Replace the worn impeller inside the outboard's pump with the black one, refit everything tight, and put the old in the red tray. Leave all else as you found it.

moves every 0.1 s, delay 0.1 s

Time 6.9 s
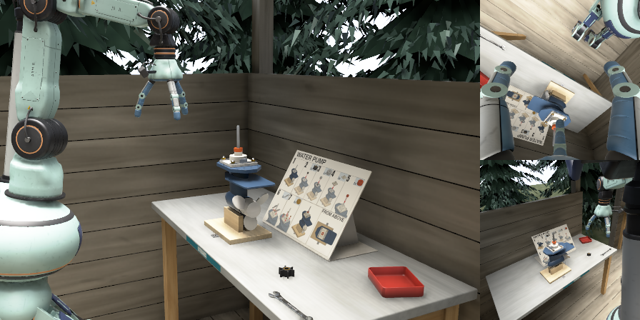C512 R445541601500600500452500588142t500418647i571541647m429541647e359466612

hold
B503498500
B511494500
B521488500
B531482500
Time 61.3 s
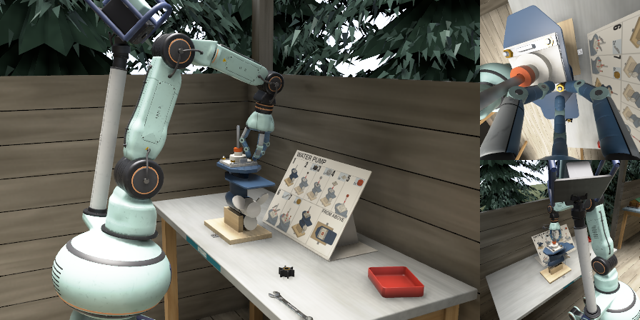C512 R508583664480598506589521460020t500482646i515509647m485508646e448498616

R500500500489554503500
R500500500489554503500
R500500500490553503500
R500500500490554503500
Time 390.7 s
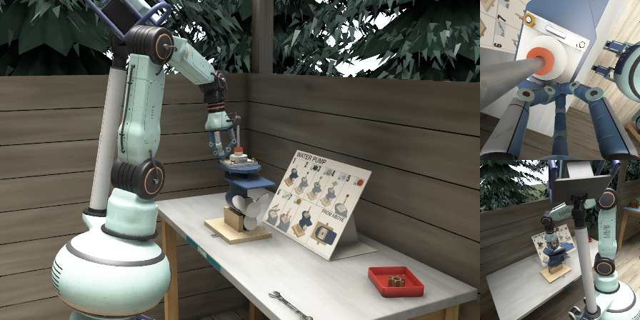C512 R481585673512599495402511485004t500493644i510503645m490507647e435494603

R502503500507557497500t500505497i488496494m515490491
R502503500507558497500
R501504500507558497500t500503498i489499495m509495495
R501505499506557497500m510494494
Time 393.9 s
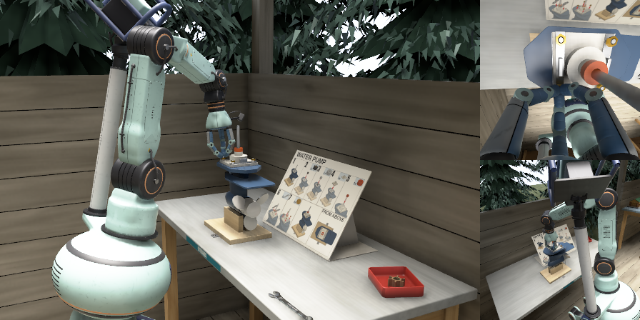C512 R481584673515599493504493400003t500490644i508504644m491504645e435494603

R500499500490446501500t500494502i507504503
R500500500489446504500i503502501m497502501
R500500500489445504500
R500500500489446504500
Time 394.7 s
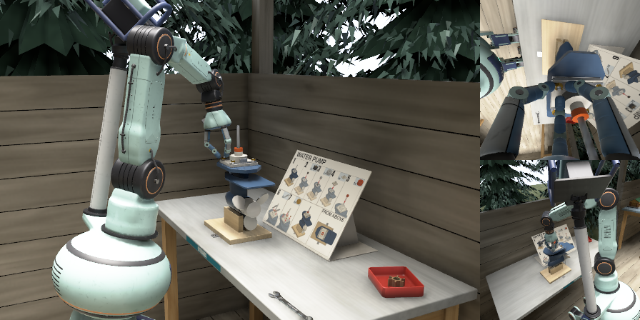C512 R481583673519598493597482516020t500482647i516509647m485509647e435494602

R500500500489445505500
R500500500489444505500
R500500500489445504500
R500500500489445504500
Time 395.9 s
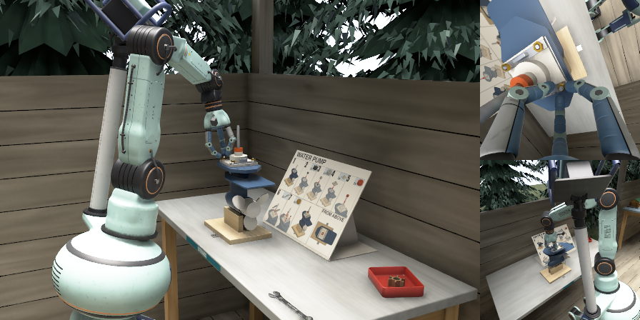C512 R481583673520598493412521542020t500482647i516509647m485509647e435494602

R500500500489446505500
R500500500489445504500
R500501500490446504500
R501504500490446505500
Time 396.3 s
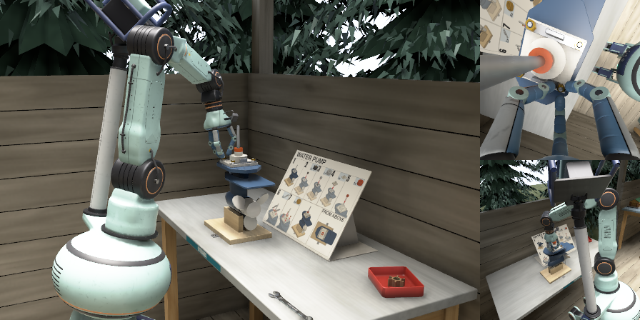C512 R481583673519598493410515460020t500482647i516509647m485509647e435494602

R502507500491451505500
R501506500495470503500
R500502500498490501500
hold
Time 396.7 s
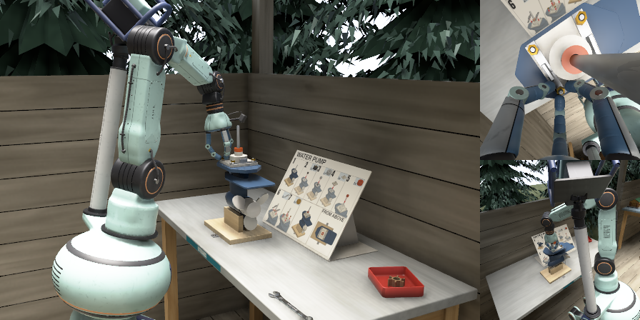C512 R481585673518598494445505416019t500483647i516509647m485508646e435494603

R501501500500500500500
hold
Rm500502501
Rt500505500i495497500m504499501
R500501499
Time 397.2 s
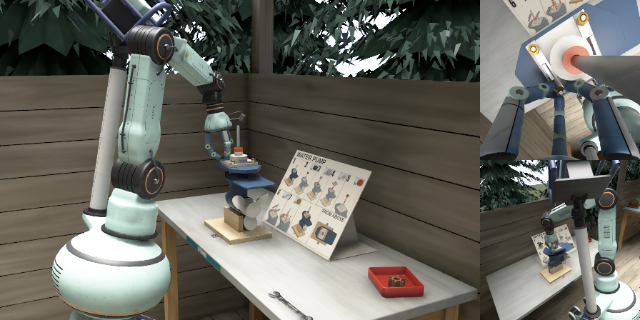C512 R481585673518598493446504416019t500483647i516509647m485508646e435494603

Rt500505500i495497500m505498500
Rt500505500i495497500m506498500
Rt500501500i499500500
Rt500500499i499500499m507498499
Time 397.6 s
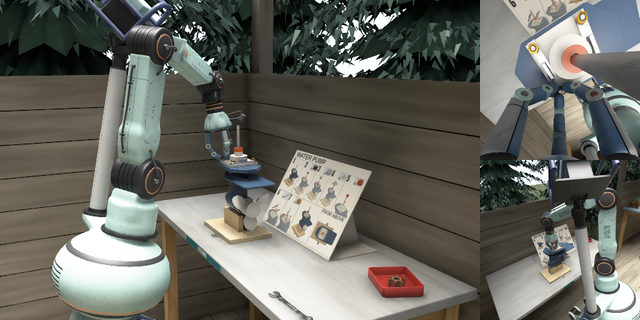C512 R481585673518598494446504416012t500488647i512506648m486506648e435494603

Rm508497499
hold
Rm508497498
Ri498499499m506499498
Rt500504498i493496496m511496494
Rt500506498i492495496m512495494
R503503500501504499500t500505498
R503503500504524497500
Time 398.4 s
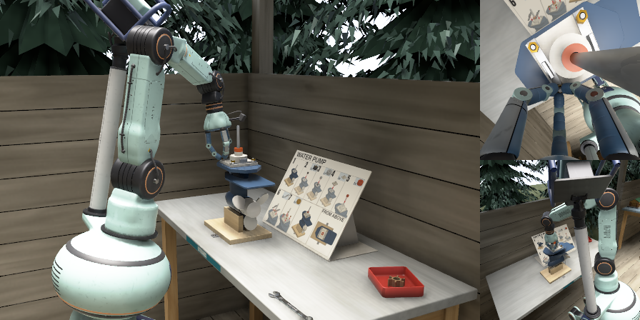C512 R481585673517598494446504416007t500489646i509505645m488505648e435494603

R503503500508546496500t500503498i494497497m513494493
R503503500510555499500t500504498i493497496m514492492
R503503499511557503500t500504498i491497496m514490492
R502503500510558502500t500505498i490497496m514489492
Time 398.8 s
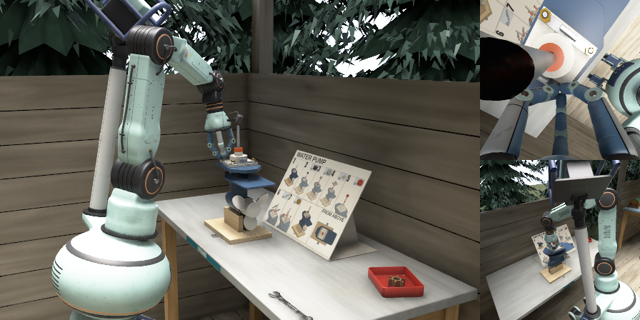C512 R481585673516599494410512457005t500491645i509502645m490508648e435494603

R502503500508558499500t500506497i489497495m514489491
R502503500507558497500i488497494
R501504499507559497500t500503498i490499495m509493494
R501504500507559497500t500503498i489498495m510493494
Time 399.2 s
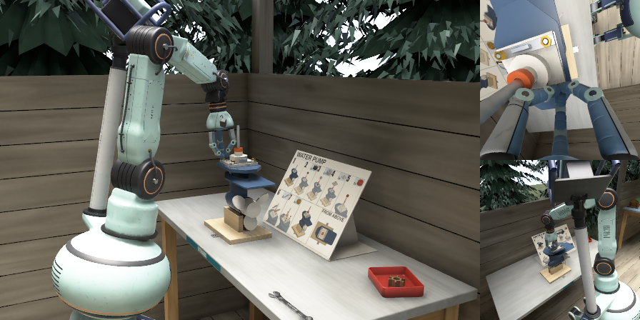C512 R481584673511599496410512542001t500492644i510502645m494505646e434494603

R501504500506559497500t500504498i488497494m511493493
R501504500506558498500m512492492
R501504500507559497500t500505498i487496494
R501504500507559497500
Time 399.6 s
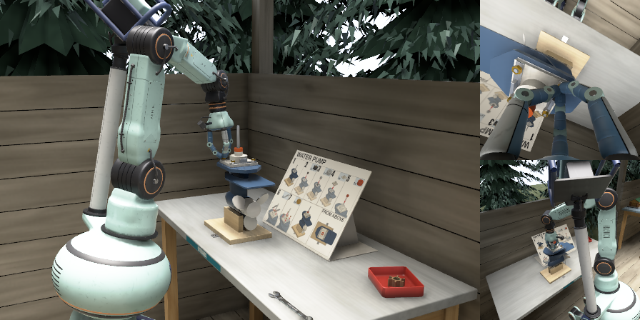C512 R481584673511599496474507596000t500493643i510502645m494504646e434494603

R501504500507558497500
R501504500507559497500
R501505500507559497500
R501504500507558498500
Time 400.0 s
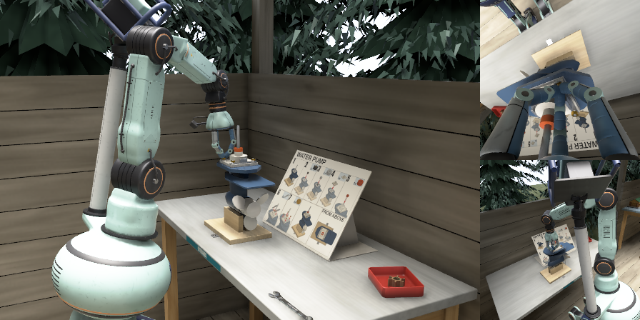C512 R481584673512599496557497582000t500493643i509501645m494503646e434494603

R501504500507559498500
R501505500506559497500
R501505501506559497500
R501505501507559497500
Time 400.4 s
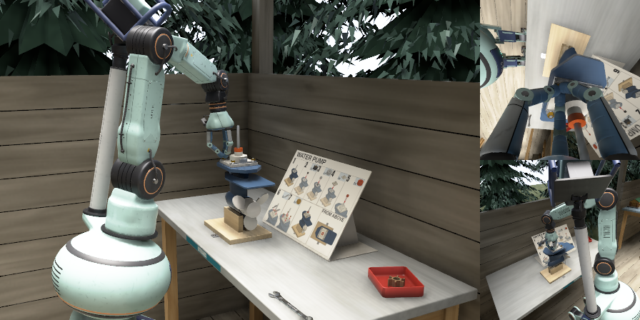C512 R481584673511599496599489509000t500493644i510501645m494504646e434494603

R501505501507559497500
R501504501507559497500
R502504501506556497500
R502504501504536498500
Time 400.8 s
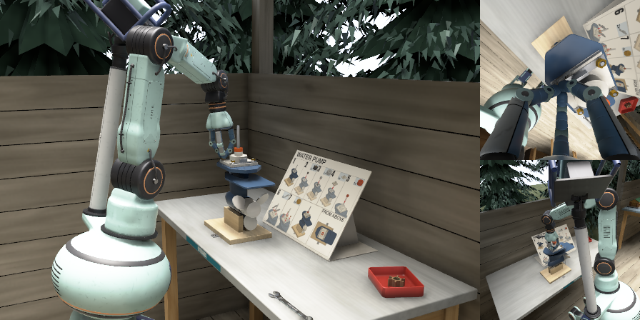C512 R481584673511599496571489430003t500492644i511498645m495508646e434494603

hold
hold
hold
Rt500503498i490498494m509491493
Rt500498501i497502498m502495497
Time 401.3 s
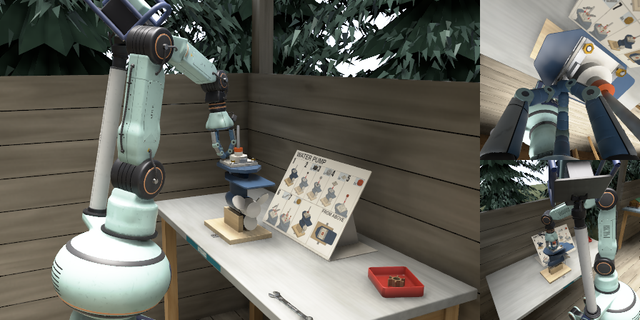C512 R481584673511599495546491412003t500493644i511496645m496509646e434494603

Rt500492503i504506501m493500500
Rt500490503i507508502m490502501
Rt500489504i505507502m489502502
Rt500492502i503505501m489501502
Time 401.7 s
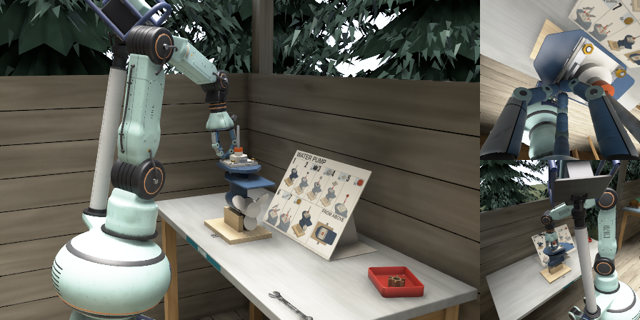C512 R481585673511599496546491412010t500487645i514501645m493510645e434494603

Rt500498500i503507502m493499501
Ri503507502m498498500
R501500500500501500500t500502500i503508503m501499500
R501499499i504508503
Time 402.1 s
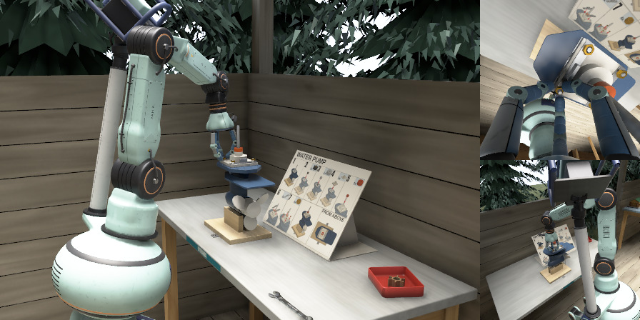C512 R481585673511599496546491411020t500481647i513505645m483509647e435494603

R501496499t500501500i504509503
R501492499m501500500
R500491500498488499500i504508502
R499493500494466498500
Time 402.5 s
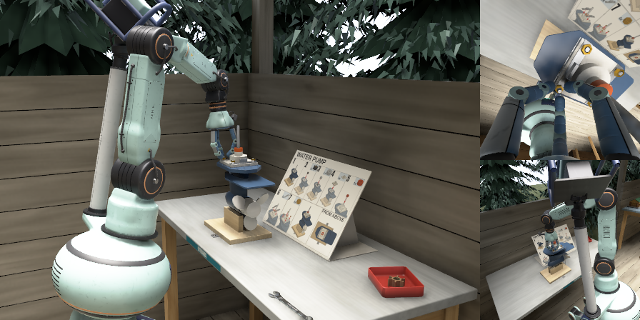C512 R481583673512599495545491411019t500482647i514509647m484509647e434494603

R499496501490451498500i503503501
R499497503489447499500i499497499
R500498505488447502500i498495499
R502499508487447505500
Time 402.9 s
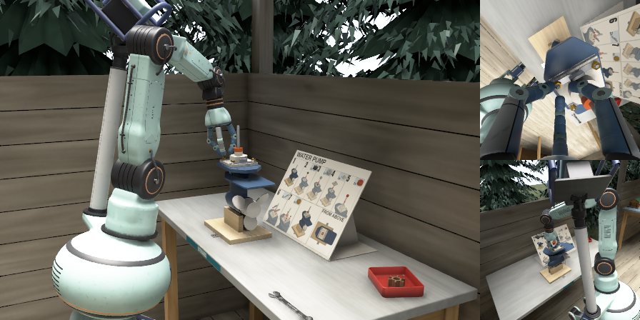C512 R481581673518598493588481457022t500482647i517513648m485509647e434494602

R504500511487450508500
R506500513487452509500
R508500514488453510500
R511500513489454512500
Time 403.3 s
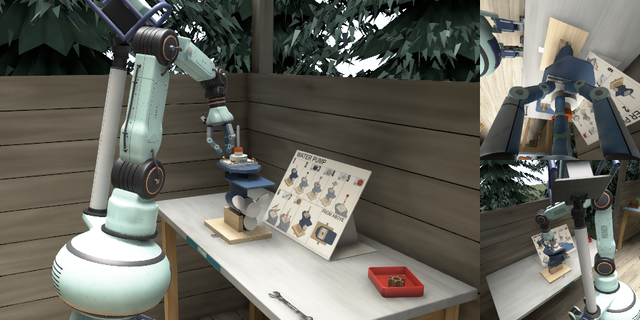C512 R483581678516598487593489535020t500483647i515509647m485509647e438495609

R514500511490455513500
R517500510492454514500
R518501507494454515500
R518501503495454516500
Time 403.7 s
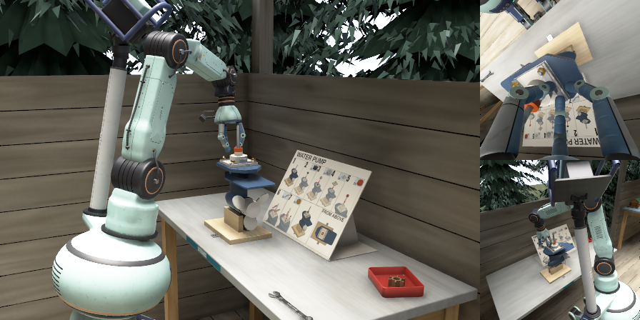C512 R488581683508598481549512586020t500483647i515509647m485509647e444497620

R517500501497454516500
R516500499500453516500
R513500497501452516500
R511500496502449515500
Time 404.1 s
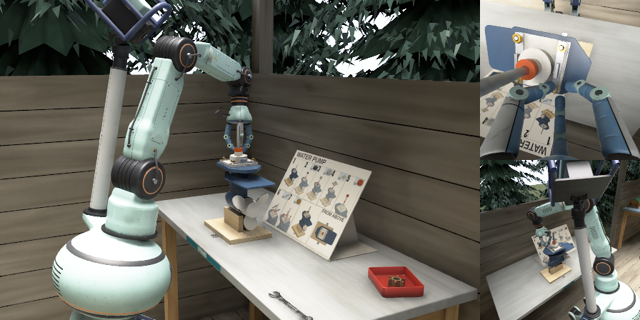C512 R495581683498598479478520596020t500483647i515509647m485509647e449500625

R508502496504448513500
R505505497506447511500
R502508498507447509500
R500510498509449507500
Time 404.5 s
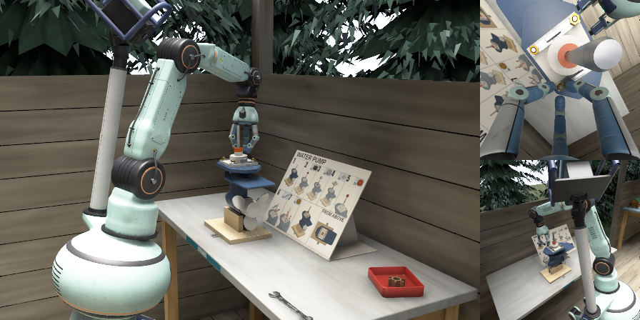C512 R499582682494598482415504552020t500483647i515509647m485509647e451501626

R500508499507461504500
R500504499504481501500
hold
Ri504498501
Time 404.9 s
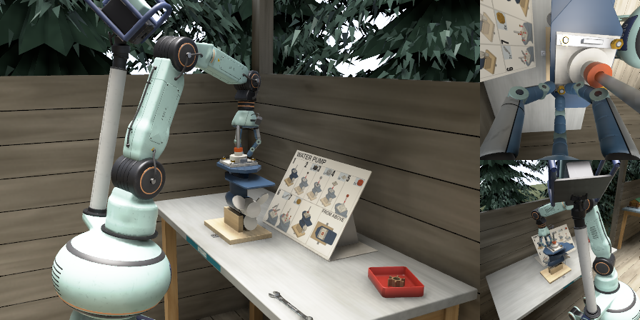C512 R499585682496599488400496499018t500483647i512510646m485509647e449500623

R500502500500500500500i505498501
hold
Ri506497501
Ri506497502
Ri507497502
Rt500505500i504499501m504497500
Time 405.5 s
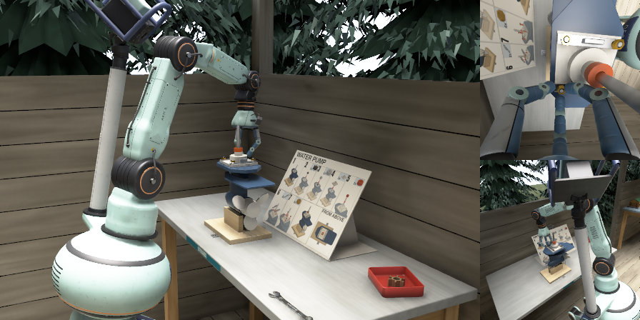C512 R499585682496599488400495498018t500483647i513510646m485509647e449500623

Ri503499501
Rt500505500m504497500
Rt500505500i503499501m505498500
Rt500505500m505498500
